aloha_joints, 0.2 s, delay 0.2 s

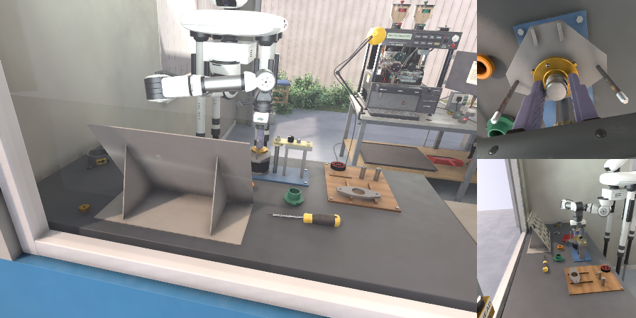R joints 29 95 -77 131 -77 97 11, 521 213 120, 0 0 -100, -100 -4 0, 30. Torso joints 624. Base. Camera 1501 337 517, -89 -18 -43, -22 97 4
[0.501, 1.658, -1.340, 2.284, -1.352, 1.687, 0.192, 0.27, 0.624, 0.000, 0.000, 0.000]

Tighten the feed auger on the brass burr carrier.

[0.494, 1.625, -1.328, 2.285, -1.369, 1.718, -0.781, 0.27, 0.626, 0.000, 0.000, 0.000]
